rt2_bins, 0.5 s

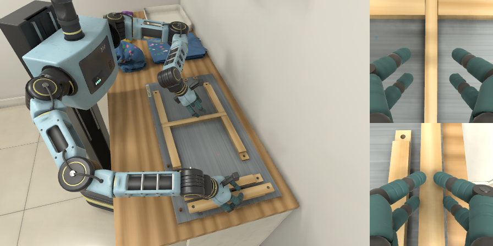R 703 -266 67, 61 35 -71, 50 -87 0, 8, tips 19 -14 129, 19 10 128, -19 22 131, -19 -22 132. L 495 74 99, 47 28 -84, 50 -86 0, 47, tips 19 32 131, 19 -32 131, -19 -32 131, -19 33 131. Base. Camera 623 -630 798, -17 64 -75, 96 26 1

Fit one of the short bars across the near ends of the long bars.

0 83 195 138 128 128 128 211 128 128 128 128 128 128 128 126 128 128 132 127 128 128 128 128 128 128 147 128 128 128 128 128 128 128 128 128 128 128 128 128 128 128
